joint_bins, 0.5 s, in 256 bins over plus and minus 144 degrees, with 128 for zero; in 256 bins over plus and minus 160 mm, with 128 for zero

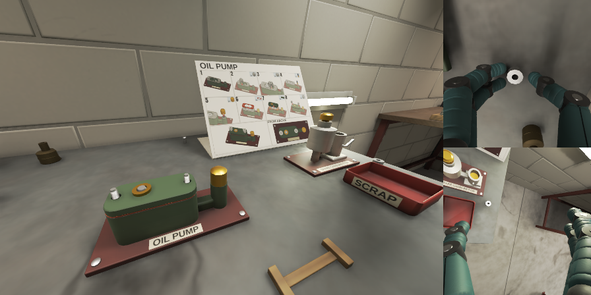R joints 61 97 -11 118 -98 96 -92, 474 -409 1134, 53 -20 -82, 52 -70 50, 126, tips 0 -75 146, 12 74 147, -12 74 147. L joints 67 85 -61 64 -82 78 15, 486 588 845, -1 1 -100, 94 35 -1, 29, tips 0 24 145, 12 -22 146, -12 -23 147. Torso joints 444. Base. Camera 197 -1 1019, 92 -1 -39, -2 -100 0

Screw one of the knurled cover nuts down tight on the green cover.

128 128 128 128 128 128 128 255 128 128 128 128 128 128 128 128 128 128 128 128 128 128 128 128 22 128 120 127 128 135 127 128 135 128 128 128 128 128
